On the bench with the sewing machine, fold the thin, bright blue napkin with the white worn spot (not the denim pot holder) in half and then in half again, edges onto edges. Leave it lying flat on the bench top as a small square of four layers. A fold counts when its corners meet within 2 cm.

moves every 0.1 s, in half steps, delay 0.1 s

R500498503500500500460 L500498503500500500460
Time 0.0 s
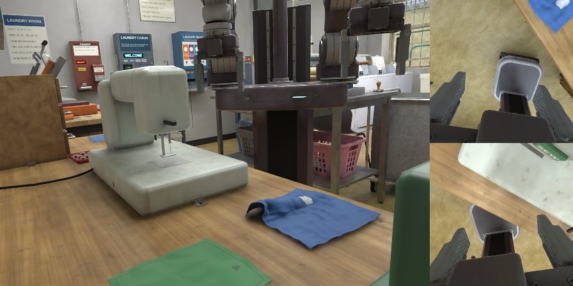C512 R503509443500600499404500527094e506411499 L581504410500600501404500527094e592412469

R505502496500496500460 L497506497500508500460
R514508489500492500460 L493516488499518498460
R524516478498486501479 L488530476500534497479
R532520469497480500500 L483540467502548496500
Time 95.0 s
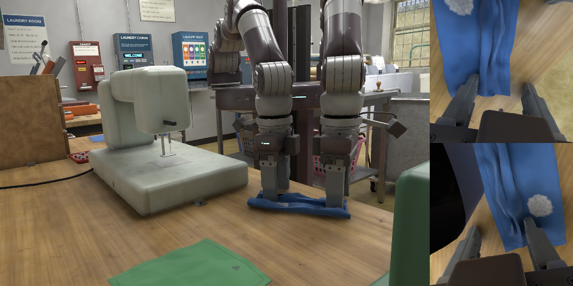C512 R529561397502600499447500415060e519461453 L555561384500600501552500585060e573457433

L502498512
hold
hold
hold
R500482503 L498476501
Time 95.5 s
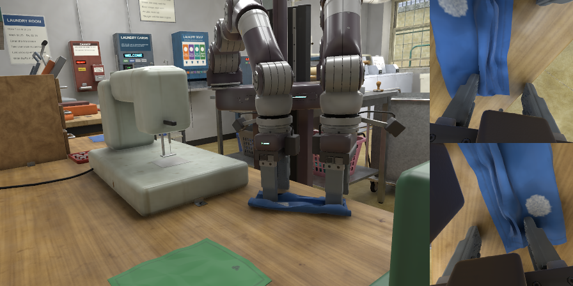C512 R529561397502600499447500415060e519461453 L555561386500600501552499585060e573455434

R500466503 L498458501500498500500
R499448508499502498500 L495456504498490501500
R498438517499508498500 L491468505500480500500
R498432533500518500500 L485478504500464500500
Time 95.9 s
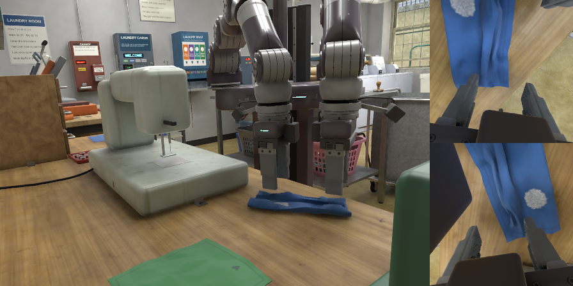C512 R529553398503600498446500416060e519456454 L555554386499600500548500588060e573451436

R497432547500528500500 L480484501500452500500
R496432558499534498500 L478488502500442503500
R494434562499536498500 L478490502500438503500
R491440564499532498500 L478488502500438503500
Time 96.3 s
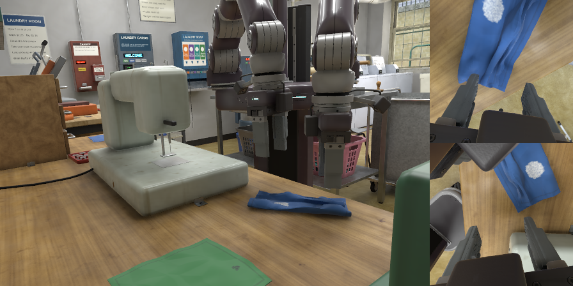C512 R528541406503600496432499426060e518439462 L551551386499600500519500598060e572449437

R483446565499530498500 L478488502498438501500
R476454569500526497500 L478488502498438501500
R470462574500522497500 L478488502500436503500
R465466575499518498500 L477488503500436503500
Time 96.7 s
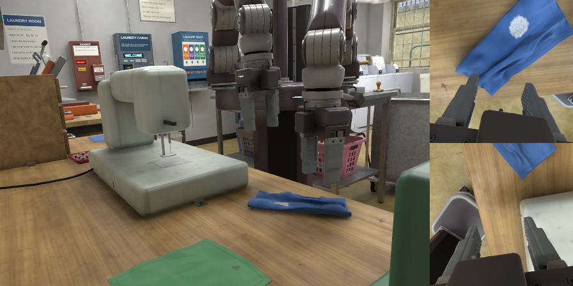C512 R524528421504600494417500445060e516425474 L546549386498600498468501595060e570449438

R465470575499516498500 L478490502501438502500
R465470575499516498500 L478490502501438502500
R464470573500516500500 L478488502498438501500
R468474565500514500500 L480488504498442501500
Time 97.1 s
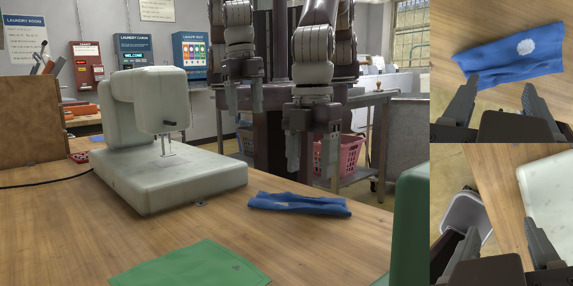C512 R517522436504599491411500455060e511414487 L541547386498600498429500570060e568449439

R473478556500512500500 L481490502500446503500
R481484544500510500500 L486492501500458503500
R486488530500506500500 L488494502500470500500
R493492516 L494496502500484500500
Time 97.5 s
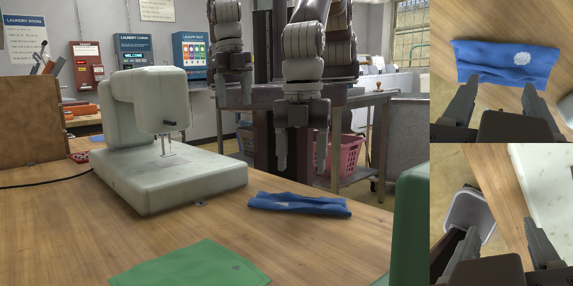C512 R511518447504599490407500463060e509409498 L538545386498600497409500541060e566449440

hold
L501498502
hold
hold
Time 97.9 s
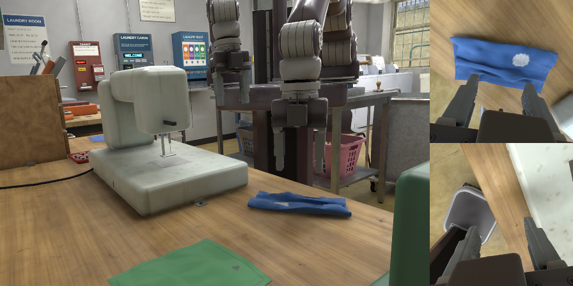C512 R511517448504599490407500463060e508408500 L537545386499600497407500537060e565449440

hold
L499518493500500500496
L497538487
L496552483502498499496
L495552481
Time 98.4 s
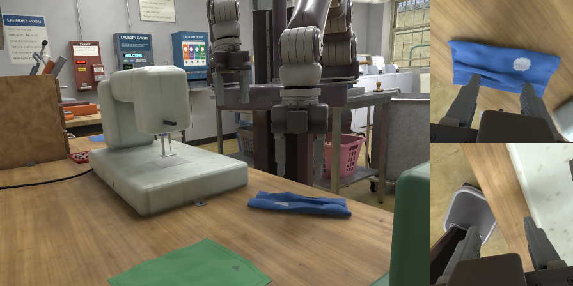C512 R511517448504599490407500463060e508408500 L537549385499600497407500537056e564453438

L496550485500498500496
L498542491
L499524498498500501496
L500506500
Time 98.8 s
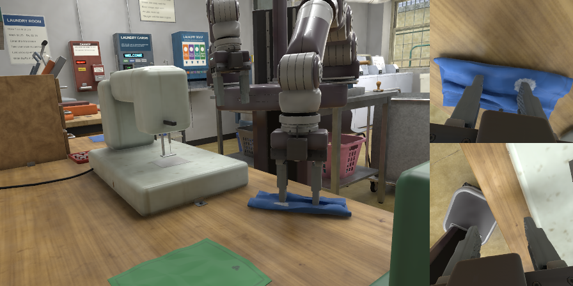C512 R511517448504599490407500463060e508408500 L536560382499600498407500536048e563464435

hold
hold
hold
L500502503
L500506503
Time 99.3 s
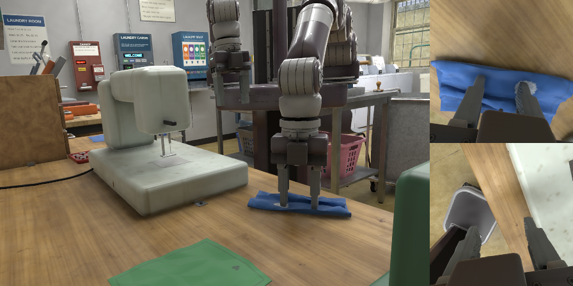C512 R511517448504599490407500463060e508408500 L536561381499600497407500536044e563465435

L501508502
L501506502
L501506502
hold
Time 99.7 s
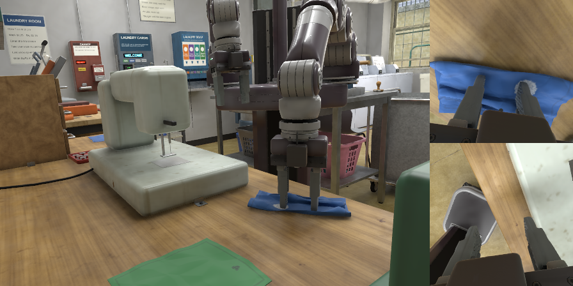C512 R511517448504599490407500463060e508408500 L535562381499600497407500536044e563466435

hold
L501506502500500500491
hold
L501506502500500500491
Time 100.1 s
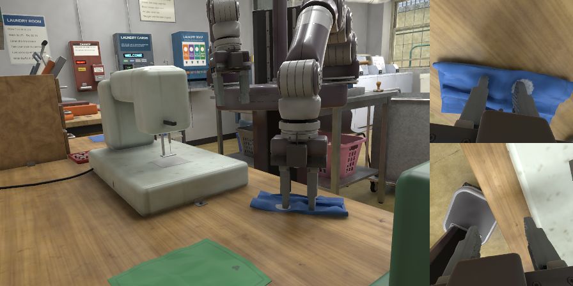C512 R511517448504599490407500463060e508408500 L535562381499600497407500536035e563466434

hold
L501506502498500501491
hold
L503504503500500500492
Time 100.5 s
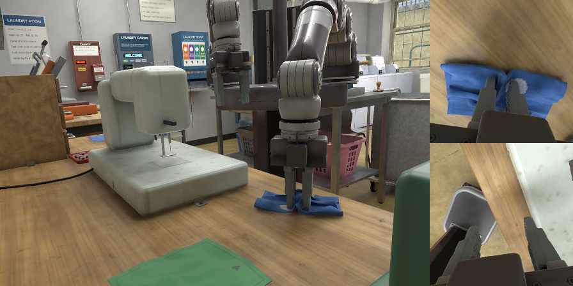C512 R511517448504599490407500463060e508408500 L535562381499600497407500536018e563466434

hold
L501506504500500500496
hold
L503506503500500500497
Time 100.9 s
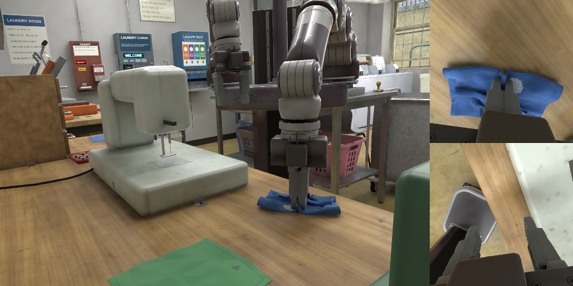C512 R511517448504599490407500463060e508408500 L535562381499600497407500536003e563466435

hold
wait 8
L501494502
L501482502
L500470500498500501500
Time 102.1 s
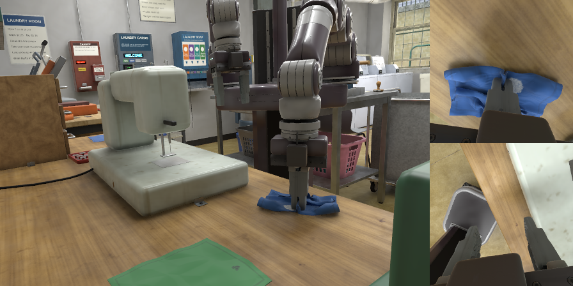C512 R511517448504599490407500463060e508408500 L535561381499600497407500536002e563466435

L500466500
L500468500
L500474500
L500482500
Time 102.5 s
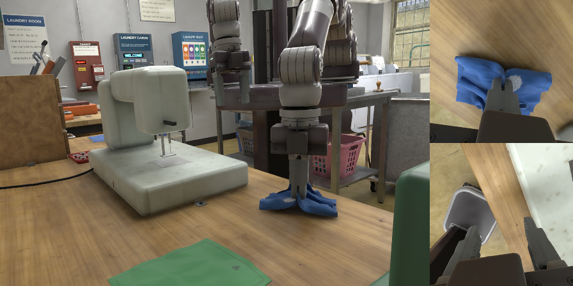C512 R511517448504599490407500463060e508408500 L535555381499600497407500536002e563461435

hold
hold
hold
L500482500496498501500
L499464496
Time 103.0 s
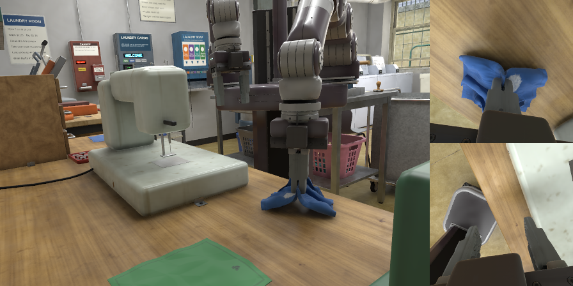C512 R511517448504599490407500463060e508408500 L535553381499600497407500536002e564460436

L498454494494506499500
L495456491493512498500
L496462488493518495500
L496470488495524494500
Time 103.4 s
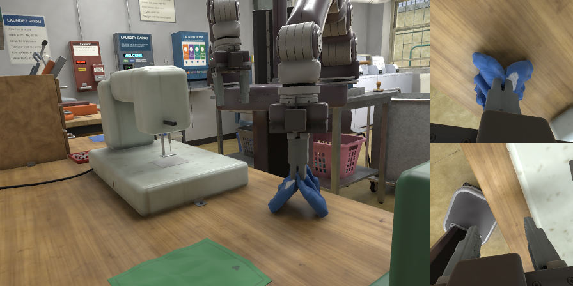C512 R511517448504599490407500463060e508408500 L535546379498600493408501538002e564455438

L497478490495522494500
L496484493496516495500
L499490496496510498500
hold
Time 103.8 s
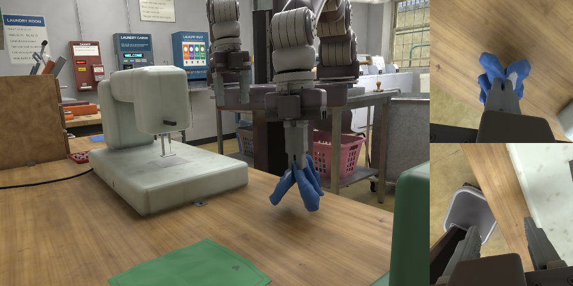C512 R511517448504599490407500463060e508408500 L533541376501599489415507552002e563454438

hold
hold
hold
hold
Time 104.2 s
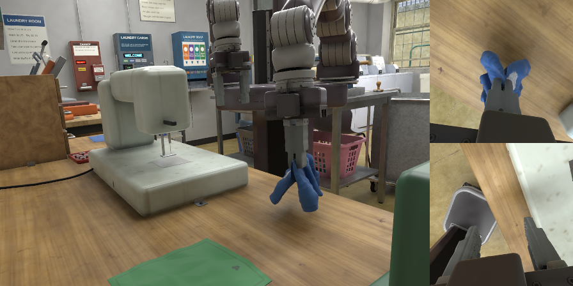C512 R511517448504599490407500463060e508408500 L533540376501599488416507554002e563453438

hold
hold
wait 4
L500498500497508497500
L497498497494516492500
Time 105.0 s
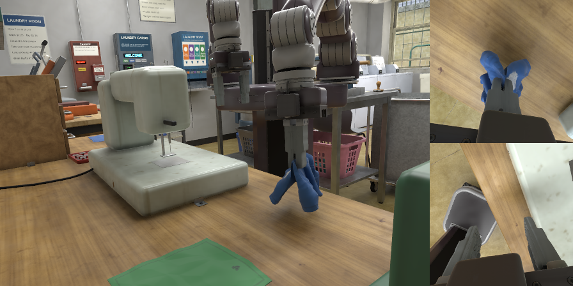C512 R511517448504599490407500463060e508408500 L533540376501599488416507554002e563453438

L496500495488522489500
L496500495487526487500
L495498494486530486500
L496496493485530484500
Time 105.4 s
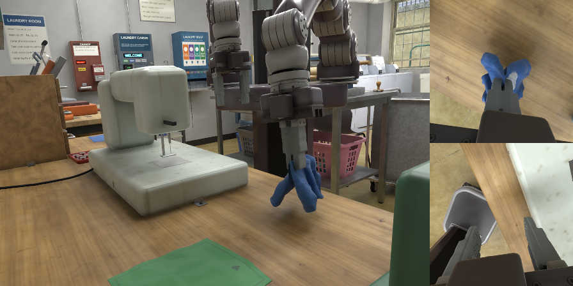C512 R511517448504599490407500463060e508408500 L533540375506598481426517565002e561453440

L495496491485530484500
L494498492486532486500
L495498494486532486500
L496498493484530487500
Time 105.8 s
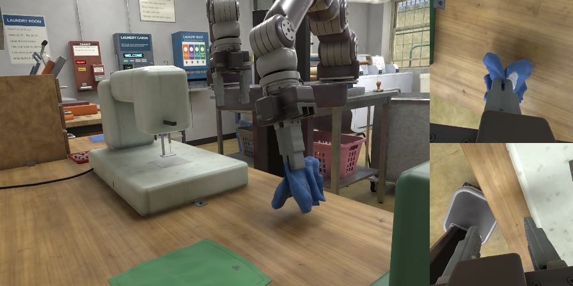C512 R511517448504599490407500463060e508408500 L532540373510595471442530576002e559452442

L496498493483530488500
L496500493483530488500
L496498493480530491500
L496500493479530494500
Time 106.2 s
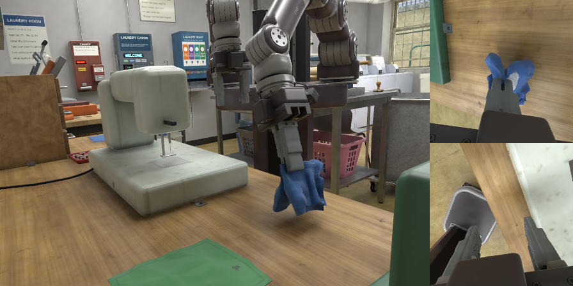C512 R511517448504599490407500463060e508408500 L530540371511589456466545583002e557450444

L496500495478530495500
L496500495477528498500
L496500495477528498500
L496500495479530496500
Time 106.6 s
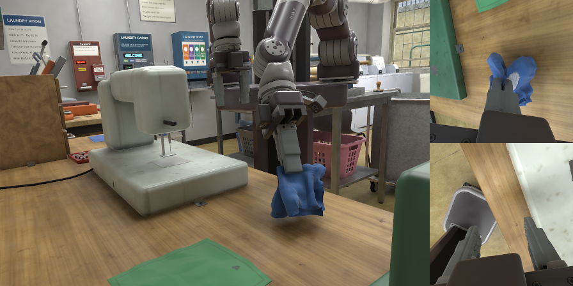C512 R511517448504599490407500463060e508408500 L529541369503581441486558580002e558449447

L496500495478530495500
L496500495476530496500
L495500497477530498500
L495500497480528498500
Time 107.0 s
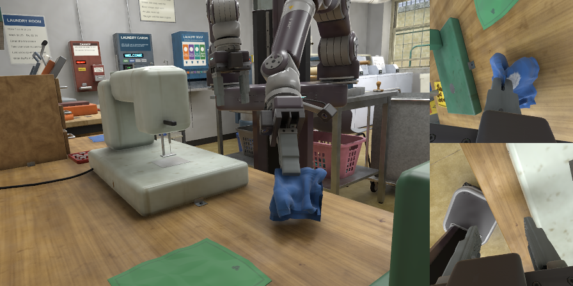C512 R511517448504599490407500463060e508408500 L528541368491571430504570571002e562452450

L496500498483522498500
L497500500487516497500
L500500503493510498500
hold
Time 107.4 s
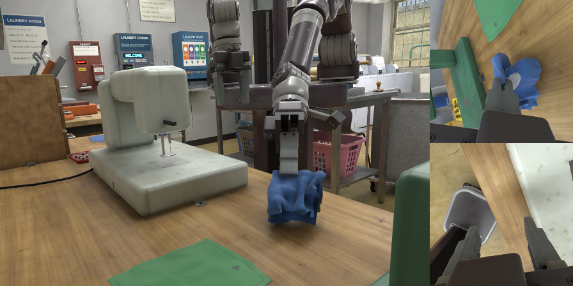C512 R511517448504599490407500463060e508408500 L527542367480563425515578561002e567458454

hold
hold
hold
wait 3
L503498510489506493500
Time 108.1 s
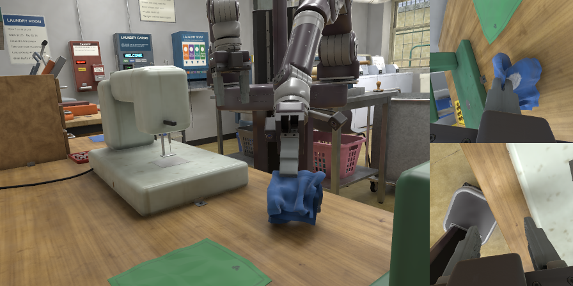C512 R511517448504599490407500463060e508408500 L527542367479562424517579560002e567459455

L506500523481512487500e504512520
L509506534480512485500e503510523
L510512538484510490500
L511516535489506493500
